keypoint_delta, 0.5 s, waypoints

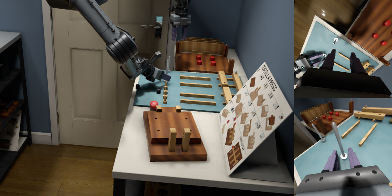R 131 714 1679, 67 47 58, 66 0 -75, 34. L 197 558 1839, 0 100 0, 94 0 34, 46. Base. Camera 759, 2 45 89, 100 -5 0

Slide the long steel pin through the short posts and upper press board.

R505503504523501474478501525 L499500500 B500500500
